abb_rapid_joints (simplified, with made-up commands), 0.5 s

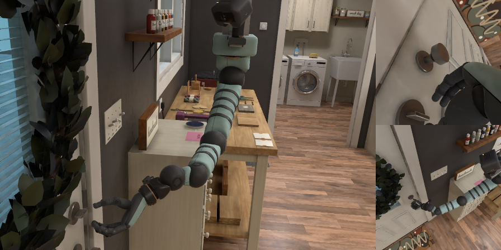R joints 11 55 41 49 -32 -164, 700 -377 1037, 33 -93 12, 34 0 -94, 35, tips 15 21 124, 23 71 125, 5 71 125, -13 71 122, -33 72 109. Torso joints 273. Base. Camera 1561 -72 1599, -95 -7 -31, -8 100 4
MoveAbsJ [11.1,54.7,40.8,49.0,-31.5,-163.6], v10, fine, tool0;
g_MoveTo 34.7;
Set_thumb [15.4,21.4,124.0];
Set_index [22.6,70.8,125.4];
Set_middle [5.0,71.4,125.3];
Set_ring [-12.9,71.2,121.8];
Set_little [-33.3,71.9,109.3];
Set_torso [273.1];
Set_base [0.0,0.0,0.0];

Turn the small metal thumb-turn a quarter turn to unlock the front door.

MoveAbsJ [14.6,58.5,35.0,45.0,-33.7,-169.6], v80, fine, tool0;
g_MoveTo 20.1;
Set_thumb [15.4,27.7,124.0];
Set_index [22.2,61.3,125.4];
Set_middle [5.0,61.8,125.4];
Set_ring [-12.5,61.6,121.8];
Set_little [-31.3,62.4,109.4];
Set_base [0.0,0.1,0.0];
